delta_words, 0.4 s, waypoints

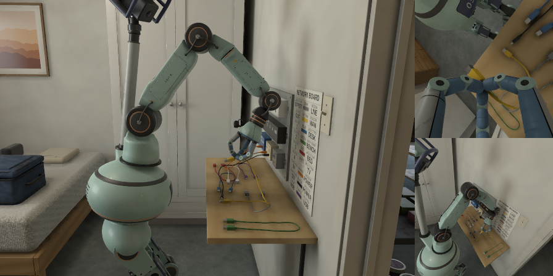R 111 346 1135, -49 86 -12, 86 50 11, 1, tips 0 -9 130, 8 2 133, -8 2 133. Base. Camera 1344, 0 23 97, 100 -1 0

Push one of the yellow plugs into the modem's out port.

R right 16 up 108 near 18 tipnear 6 ccw 29 tipleft 4 open 1t500509493i481492483m519492483 B500500500
